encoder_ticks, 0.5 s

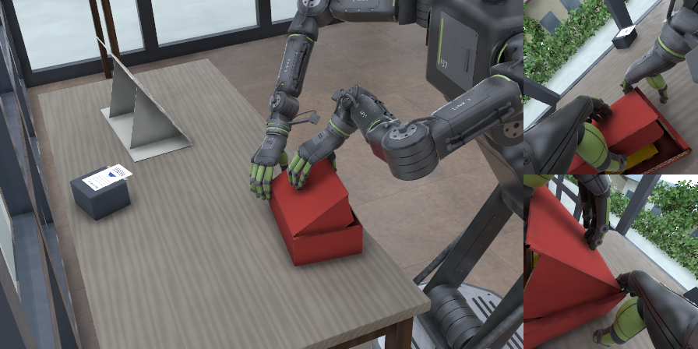R joints 88 40 -132 90 24 2 77, 507 -129 50, -1 24 -97, 73 67 16, 80, tips 15 0 124, 20 95 126, 4 94 125, -12 94 121, -27 95 107. L joints 74 14 -98 109 33 -88 98, 435 -33 127, 2 -1 -100, -100 3 -2, 76, tips 15 -2 124, 21 -92 125, 4 -94 125, -12 -93 122, -27 -92 108. Torso joints 467. Base. Camera 824 1212 975, -17 -83 -54, -97 25 -7
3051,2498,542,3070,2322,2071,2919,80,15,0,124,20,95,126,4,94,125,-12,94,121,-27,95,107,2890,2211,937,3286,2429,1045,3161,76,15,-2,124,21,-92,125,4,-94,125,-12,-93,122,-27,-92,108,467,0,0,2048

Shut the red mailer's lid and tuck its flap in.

3049,2499,544,3071,2320,2070,2917,79,15,-1,124,21,93,126,4,95,125,-12,94,121,-27,96,107,2868,2210,924,3307,2417,1034,3184,68,16,-7,124,20,-91,126,4,-89,125,-12,-93,122,-27,-92,108,467,0,0,2048
